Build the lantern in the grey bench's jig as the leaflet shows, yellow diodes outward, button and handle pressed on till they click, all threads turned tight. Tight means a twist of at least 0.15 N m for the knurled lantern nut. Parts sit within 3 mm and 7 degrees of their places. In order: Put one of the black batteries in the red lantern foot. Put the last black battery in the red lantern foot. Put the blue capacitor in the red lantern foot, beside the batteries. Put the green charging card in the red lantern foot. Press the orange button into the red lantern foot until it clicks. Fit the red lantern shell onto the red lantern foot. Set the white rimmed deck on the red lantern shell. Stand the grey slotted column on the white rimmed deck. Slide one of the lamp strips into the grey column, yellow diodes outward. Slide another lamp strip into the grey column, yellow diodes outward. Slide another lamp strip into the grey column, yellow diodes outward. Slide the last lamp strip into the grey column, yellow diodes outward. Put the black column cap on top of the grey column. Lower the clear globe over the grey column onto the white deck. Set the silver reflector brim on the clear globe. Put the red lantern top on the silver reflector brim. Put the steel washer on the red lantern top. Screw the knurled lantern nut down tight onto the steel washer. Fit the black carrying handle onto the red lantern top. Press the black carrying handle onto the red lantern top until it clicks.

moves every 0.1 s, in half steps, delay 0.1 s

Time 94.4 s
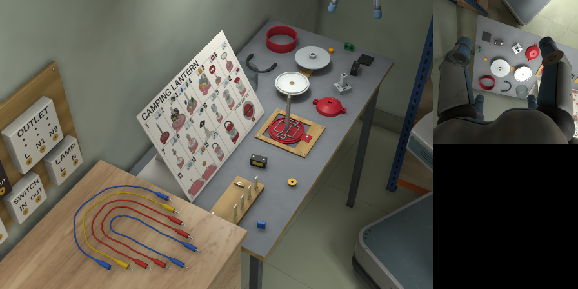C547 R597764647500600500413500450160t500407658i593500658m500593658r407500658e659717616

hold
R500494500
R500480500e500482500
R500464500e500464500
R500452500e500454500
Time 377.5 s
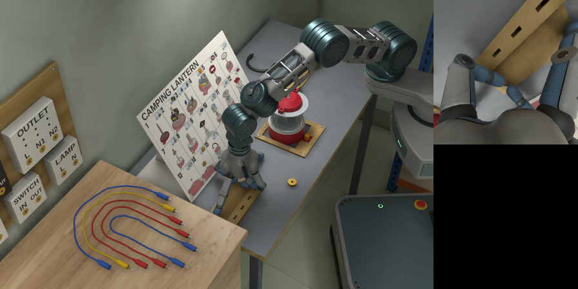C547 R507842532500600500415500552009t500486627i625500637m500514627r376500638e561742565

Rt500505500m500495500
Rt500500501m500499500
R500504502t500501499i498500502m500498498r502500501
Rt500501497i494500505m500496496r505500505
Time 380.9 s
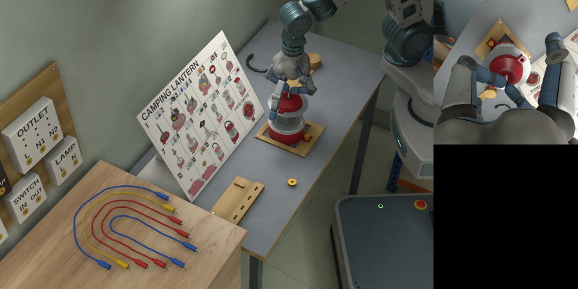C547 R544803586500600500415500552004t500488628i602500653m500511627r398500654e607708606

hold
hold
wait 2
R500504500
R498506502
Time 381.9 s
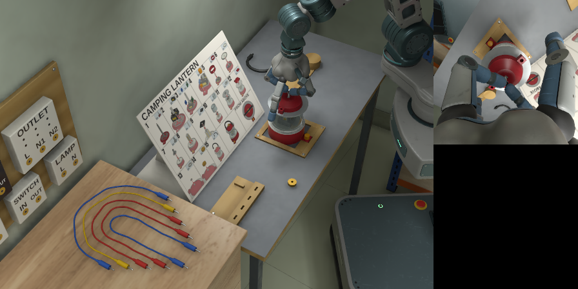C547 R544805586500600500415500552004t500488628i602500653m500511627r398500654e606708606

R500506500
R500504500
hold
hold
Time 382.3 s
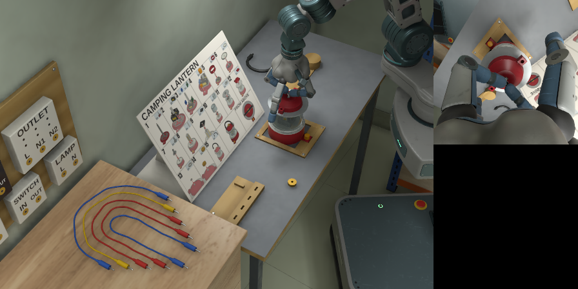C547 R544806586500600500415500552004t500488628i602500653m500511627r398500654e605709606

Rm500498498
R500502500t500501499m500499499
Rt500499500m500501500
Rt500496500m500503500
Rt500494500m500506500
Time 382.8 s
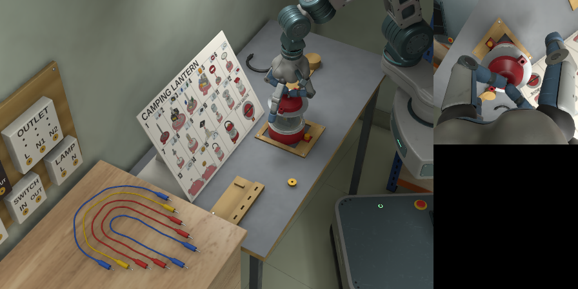C547 R544806586500600500415500552004t500488628i602500653m500511627r398500654e605709606

Rt500488500i511500494m500513500r489500494
Ri516500490r486500491
Ri516500489r486500490
Ri510500492r488500490
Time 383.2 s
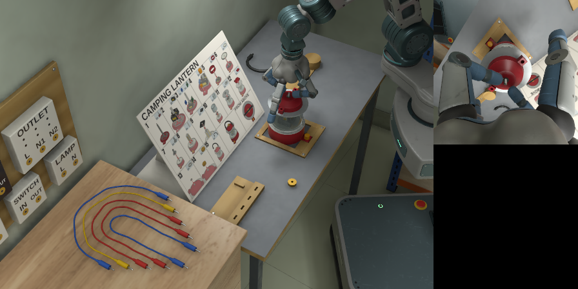C547 R544806586500600500415500552025t500477628i611500649m500521627r390500649e605709606

Ri508500493r491500492
Rr494500495
Rr496500497
R500498500
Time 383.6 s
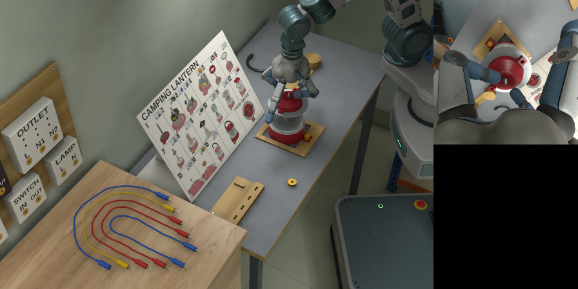C547 R544806586500600500415500552030t500475628i622500640m500524627r378500640e605709606

R500492500i501500499
R500484500
R500474500
R500468500
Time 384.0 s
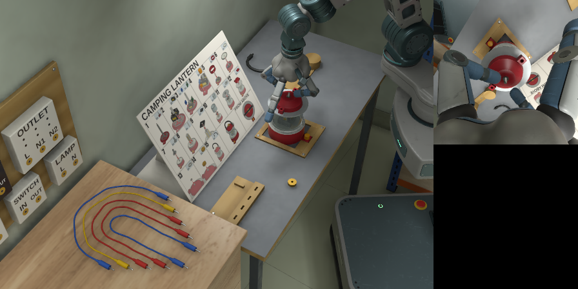C547 R544805586500600500415500552030t500475628i624500638m500524627r376500639e606708606

R500468500
R500474500
R500484500
hold
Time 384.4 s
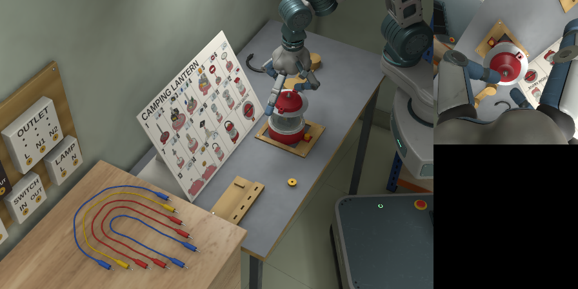C547 R544798586500600500415500552030t500475628i624500638m500524627r376500638e608707606

hold
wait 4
Rt500498504i499500501m500502504r501500501
Rt500485519i492500507m500515519r508500507
Rt500464530i481500514m500541531r519500514
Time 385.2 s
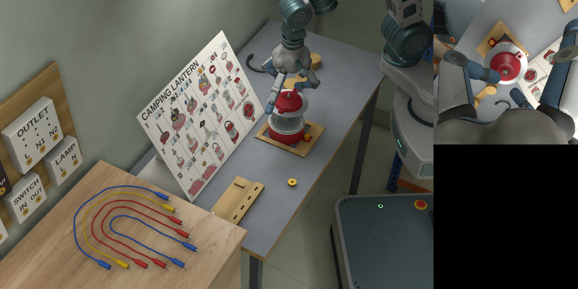C547 R544798586500600500415500552031t500475628i624500638m500525628r376500638e608707606

Rt500443526i474500517m500557527r526500517
Rt500450512i476500514m500551514r524500513
hold
Rt500486497m500518497
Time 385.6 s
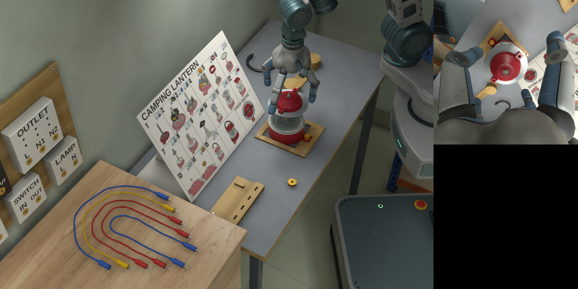C547 R544798586500600500415500552136t500421660i601500654m500576660r399500655e608707606

Ri497500501m500509498
Rt500496499
R501492494500494500500t500511500i488500500m500489500r512500500
R500478480500484500500t500512500i488500500m500488500r513500500
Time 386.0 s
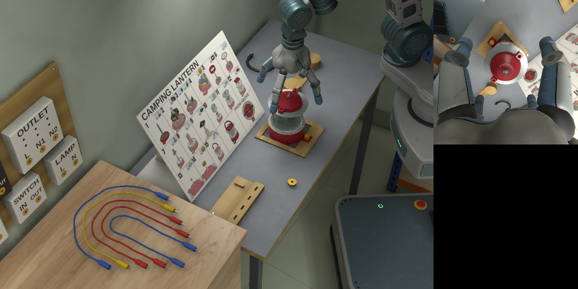C547 R544798586500600500415500552160t500407657i593500658m500593657r407500657e608707606

R501474453500466500500t500511500i489500500m500489500r512500500
R499480421500444500500t500510499i490500499m500490499r511500499
R500494402500428500500t500511500i490500500m500489500r512500500
R501508400500422500500t500511500i489500500m500489500r512500500
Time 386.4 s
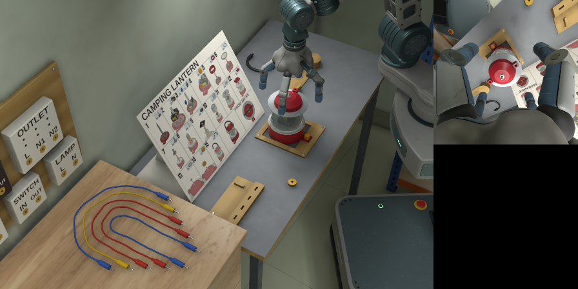C547 R544793577500600500405500530140t500421658i580500658m500580658r421500658e608707603

R503522406500420500500t500512500i489500500m500489500r512500500
R502530412500418500500t500511500i489500500m500489500r512500500e470516459
R500538416500418502500t500511500i489500500m500489500r512500500
R502544422500420502500t500511500i489500500m500489500r512500500
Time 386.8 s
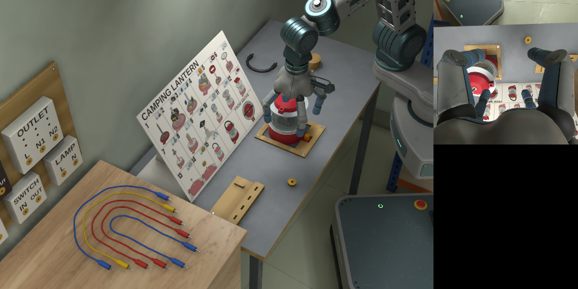C547 R544797556501600500404501472112t500436658i567500658m500567658r435500657e601709594

R500554425500420500500t500512500i489500500m500489500r512500500
R501564429500418500500t500512500i489500500m500488500r512500500
R501578441498422500500t500512500i488500500m500488500r512500500
R502590455498430500500t500513500i488500500m500488500r512500500
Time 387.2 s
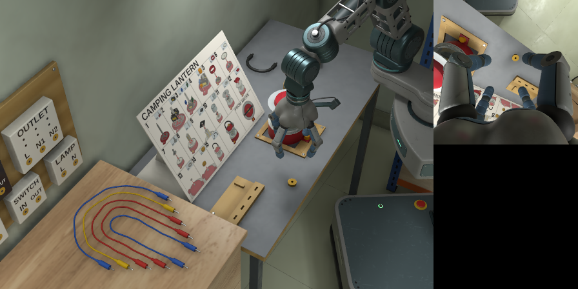C547 R544808541500600501436501423085t500450658i555500658m500554658r449500658e594713583

R501584471500448502500t500513500i487500500m500487500r512500500
R500560488500470502500t500513500i487500500m500487500r512500500
R500534498t500511500i487500500m500487500r512500500
R500514502498498500500t500506500i487500500m500487500r511500500
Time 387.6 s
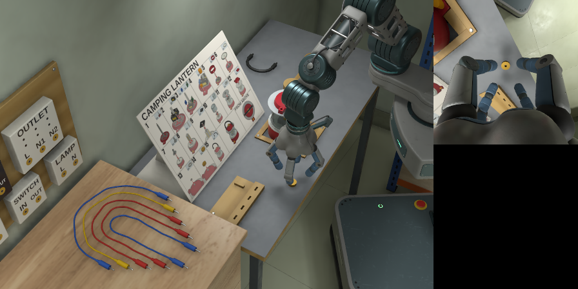C547 R545825533500600501471501404055t500466658i541500658m500539658r463500658e588719575

R500502502t500504500i494500500m500494500r505500500
Ri494500500m500495500r504500500
Rt500504498i495500498m500495498r504500498
Rt500501500i497500500m500498500r502500500
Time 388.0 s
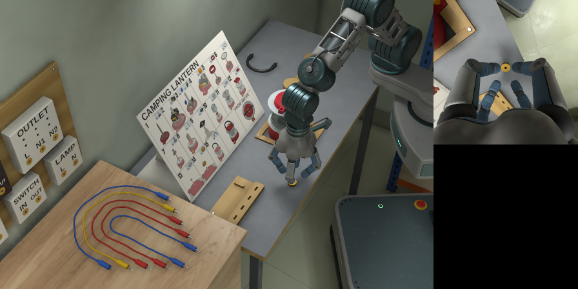C547 R545826534500600500472500404037t500473658i530500658m500529658r472500658e587719575

Rm500499500
hold
Rt500499500
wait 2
R500514500e498510498
R500530500e495518497
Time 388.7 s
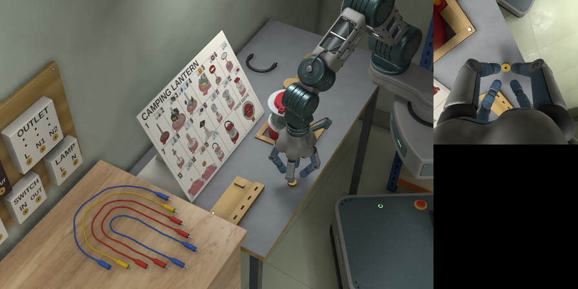C547 R544826534500600500471500404035t500473658i527500658m500527658r474500658e587719575

R500544500
R500548500
R500540500
R500526500
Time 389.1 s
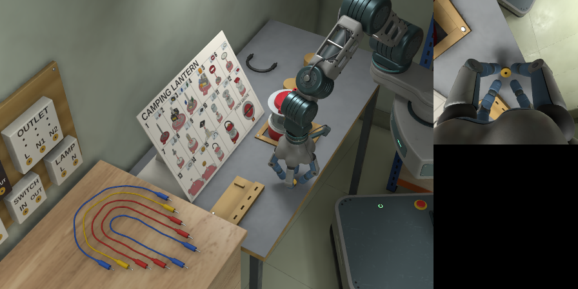C547 R544834534500600500471500404035t500473658i527500658m500527658r474500658e585724573

hold
R500504500
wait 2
Rt500505500i495500500m500495500r505500500
hold
